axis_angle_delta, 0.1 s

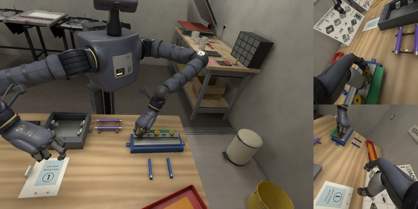R 326 -463 200, 0 0 -100, 80 60 0, 62, tips 15 8 125, 24 86 125, 6 86 125, -10 40 66, -22 39 60. L 379 -94 66, 0 1 -100, -8 100 1, 20, tips 15 -29 124, 24 -65 125, 6 -64 125, -10 -42 56, -22 -41 51. Base. Camera 733 -495 670, -46 64 -61, 74 66 13

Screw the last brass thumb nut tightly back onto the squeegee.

right position: 0.0 0.0 0.0; gripper: 6.3; thumb: 0.0 0.0 0.0; index: 0.0 0.0 0.0; middle: 0.0 0.0 0.0; ring: 0.0 0.0 0.0; little: 0.0 0.0 0.0
left position: 0.1 -0.1 0.1; rotation: 0.00 0.00 -1.00 16.0; gripper: 0.6; thumb: 0.0 -0.6 -0.1; index: -0.1 0.4 -0.1; middle: 0.1 0.2 0.0; ring: 0.0 0.0 0.0; little: 0.0 -0.1 0.0
base: 0.0 0.0 0.0
